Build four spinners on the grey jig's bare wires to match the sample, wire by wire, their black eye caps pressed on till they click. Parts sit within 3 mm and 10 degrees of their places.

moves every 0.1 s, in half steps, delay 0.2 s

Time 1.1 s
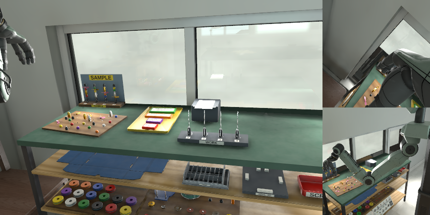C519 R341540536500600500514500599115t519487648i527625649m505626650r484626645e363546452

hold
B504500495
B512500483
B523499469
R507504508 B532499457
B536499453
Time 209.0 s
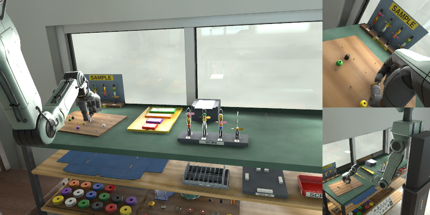C519 R408613550500600506514494599000t522541628i524569630m508552587r487549577e402574432

Rm500500496r500500497
Rm500500496r500500497
Rm500500496r500501497
R500496500
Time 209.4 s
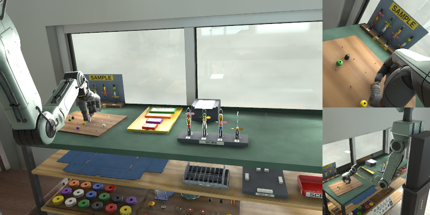C519 R408613550500600506513494599000t522542628i525569631m508552582r487549573e402574432

R500482500m500501497r500501498
R501462499
R510446493r500501498
R525438489499502499500
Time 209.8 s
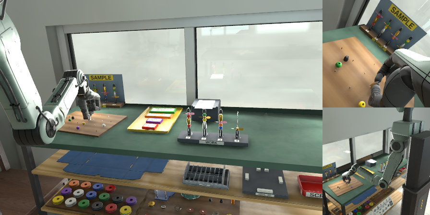C519 R408609550500600506514494599000t522542628i525569631m508553578r487550570e403574433

R552446477
R578458465499502501500
R591472458499502501500
R597480456
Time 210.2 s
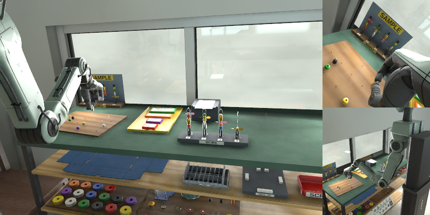C519 R421596544501600506515494599000t522542628i525569631m508553578r487551569e405574432

R597484456499504499500
R596484457
R596484457500504500500
R597484456
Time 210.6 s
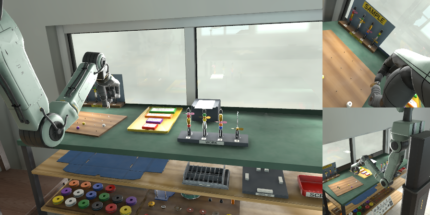C519 R440593535501600506517494598000t522542628i525569631m508553578r487551569e411574429

R597484456499502499500
R596484457
R596484457497504500500
R596484457
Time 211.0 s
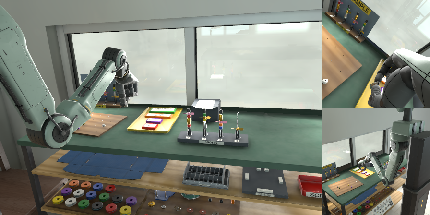C519 R462589525501600506518494598000t522542628i525569631m508553578r487551569e417573428

R596482457499502499500
R596484457499504499500
R597484456
R597482456500502500500
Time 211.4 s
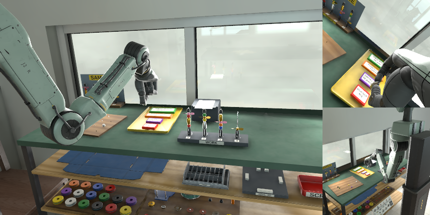C519 R484586515501600505521495598000t522542628i525569631m508553578r487551569e427571430

R594484456500504500500
R596484457
R597482456499502499500
R596482457499502499500
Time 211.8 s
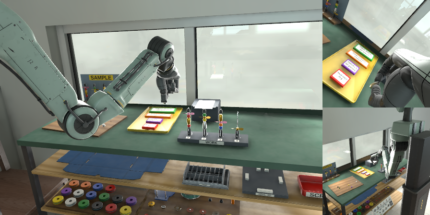C519 R506582505500600506523495597000t522542628i525569631m508553578r487551569e440566430

R594484456499504499500
R596486454
R597490456500504497500
R597494456
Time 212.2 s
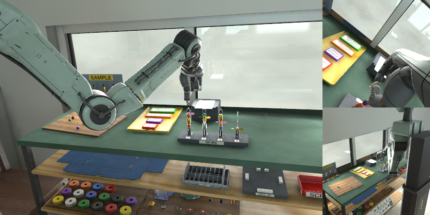C519 R527579495500600505524495597000t522542628i525569631m508553578r487551569e454559429

R596498457
R596502457500504500500
R593504457
R586506461500504497500
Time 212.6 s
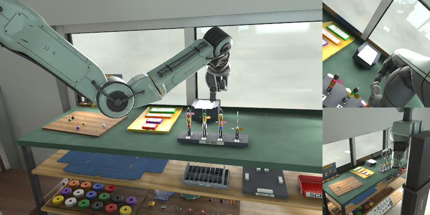C519 R549578485500600505526495596000t522542628i525569631m508553578r487551569e468549426

R564508469
R541508482
R520504493
hold
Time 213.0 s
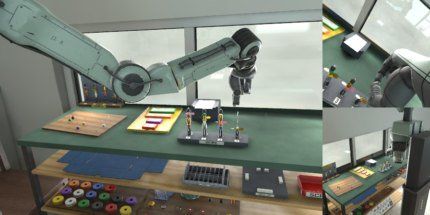C519 R564580478500600505528495596000t522542628i525569631m508553578r487551569e478539424

hold
hold
hold
R500512500
